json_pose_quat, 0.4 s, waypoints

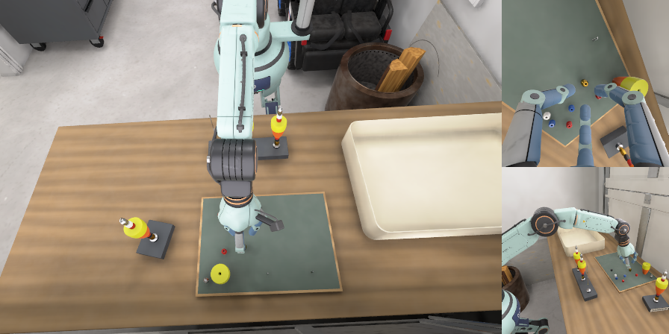R 711 -61 77, 32 -2 -95, 41 -90 16, 34, tips 0 -26 146, 21 12 146, -21 12 146. Base. Camera 842 -24 689, -46 -1 -89, 5 100 -4
{"arm": {"position": [0.711, -0.061, 0.077], "rotation": [0.046, 0.962, 0.219, 0.155], "gripper": 0.034, "thumb": [0.000, -0.026, 0.146], "index": [0.021, 0.012, 0.146], "middle": [-0.021, 0.012, 0.146]}, "base": [0.000, 0.000, 0.000]}

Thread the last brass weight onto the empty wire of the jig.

{"arm": {"position": [0.725, -0.061, 0.057], "rotation": [0.050, 0.961, 0.216, 0.168], "gripper": 0.036, "thumb": [0.000, -0.027, 0.147], "index": [0.022, 0.013, 0.146], "middle": [-0.023, 0.013, 0.147]}}
